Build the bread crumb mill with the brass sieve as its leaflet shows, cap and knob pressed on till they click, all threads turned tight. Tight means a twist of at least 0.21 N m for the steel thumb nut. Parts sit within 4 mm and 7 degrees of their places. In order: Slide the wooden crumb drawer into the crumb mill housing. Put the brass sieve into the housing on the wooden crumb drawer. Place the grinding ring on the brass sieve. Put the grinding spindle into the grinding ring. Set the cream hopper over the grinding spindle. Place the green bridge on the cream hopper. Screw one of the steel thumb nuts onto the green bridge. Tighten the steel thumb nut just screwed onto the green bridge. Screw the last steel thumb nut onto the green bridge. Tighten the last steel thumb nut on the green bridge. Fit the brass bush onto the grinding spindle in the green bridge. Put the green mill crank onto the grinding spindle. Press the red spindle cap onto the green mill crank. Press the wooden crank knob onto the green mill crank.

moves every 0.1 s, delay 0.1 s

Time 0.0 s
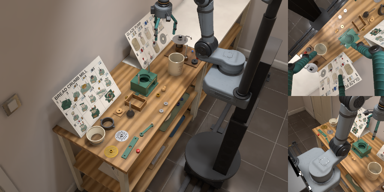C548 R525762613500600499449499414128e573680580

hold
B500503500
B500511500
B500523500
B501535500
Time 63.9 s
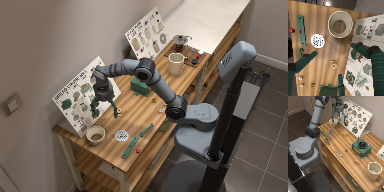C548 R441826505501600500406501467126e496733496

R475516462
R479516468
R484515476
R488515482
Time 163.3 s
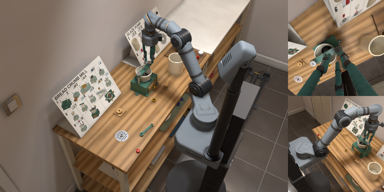C548 R507803600500600500531500595036e549729557

R509512451500489500500
R509521450499488500500
R508526452499488500500e519493479
R507531456499490500500
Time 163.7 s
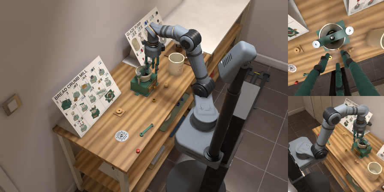C548 R511811578500600501514499599046e559723545

R507536460499491500500
R505541467499493500500
R504543475499494500500
R503540483499496500500
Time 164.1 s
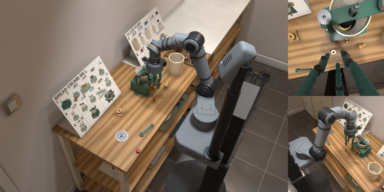C548 R514829563500600501502499600046e559723541

R502535490499498500500
R501529495
R500523497499499501500
R500515499
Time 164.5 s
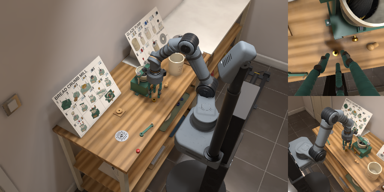C548 R515843560500600500500500600046e553727543

R500509500
R500504500
hold
hold
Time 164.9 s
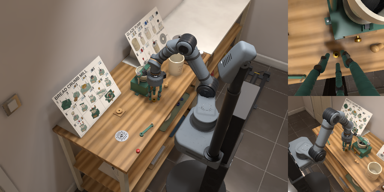C548 R515845560500600500500500600046e552728544

R500504500
R499509501500501500500
R499512501
R500514501
